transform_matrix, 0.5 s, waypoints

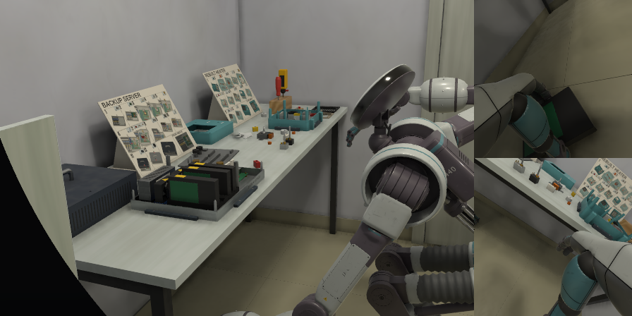R 372 -516 736, 0 -1 -100, 100 0 0, 119, tips 21 -28 143, 30 144 145, 6 145 145. L 852 243 20, 3 2 -100, -51 86 0, 96, tips 22 2 154, 30 -114 155, 6 -115 154. Base. Camera 69 1598 1325, 39 -87 -29, -92 -40 -4
right matrix: 0.001 1.000 -0.002 0.372 1.000 -0.002 -0.008 -0.516 -0.008 -0.002 -1.000 0.736; gripper: 0.119; thumb: 0.021 -0.028 0.143; index: 0.030 0.144 0.145; middle: 0.006 0.145 0.145
left matrix: -0.859 -0.512 0.028 0.852 -0.511 0.859 0.018 0.243 -0.034 0.001 -0.999 0.020; gripper: 0.096; thumb: 0.022 0.002 0.154; index: 0.030 -0.114 0.155; middle: 0.006 -0.115 0.154
base: 0.000 0.000 0.000

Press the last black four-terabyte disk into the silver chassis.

right matrix: 0.002 1.000 -0.002 0.372 1.000 -0.002 -0.008 -0.515 -0.008 -0.002 -1.000 0.735; thumb: 0.022 -0.028 0.143; middle: 0.006 0.144 0.146
left matrix: -0.859 -0.511 0.028 0.852 -0.511 0.859 0.019 0.242 -0.034 0.002 -0.999 0.038; gripper: 0.081; thumb: 0.023 -0.033 0.155; index: 0.029 -0.089 0.155; middle: 0.006 -0.101 0.153
